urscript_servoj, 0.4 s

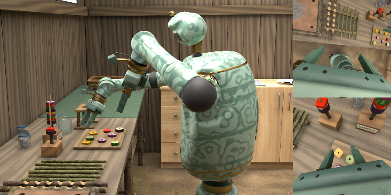R joints 80 53 -76 97 -125 65 -9, 611 -224 106, 46 34 -82, 59 -81 0, 53. L joints -9 96 59 139 -99 105 22, 350 286 327, 37 -23 -90, -9 -97 22, 110. Torso joints 272. Base. Camera 180 1533 586, 7 -98 -19, -100 -7 -1
servoj([1.4004, 0.9167, -1.3195, 1.7003, -2.1759, 1.1267, -0.1527]) # right
rq_move(131) # right
servoj([-0.1555, 1.6755, 1.0303, 2.4243, -1.7329, 1.8350, 0.3840]) # left
rq_move(0) # left
set_torso([0.272])
set_base([0.000, 0.000, 0.0000])

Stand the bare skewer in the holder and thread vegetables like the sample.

servoj([1.3132, 1.0110, -1.3000, 1.6746, -1.9827, 1.0150, -0.4363]) # right
servoj([-0.1557, 1.6760, 1.0299, 2.4242, -1.7340, 1.8356, 0.3838]) # left
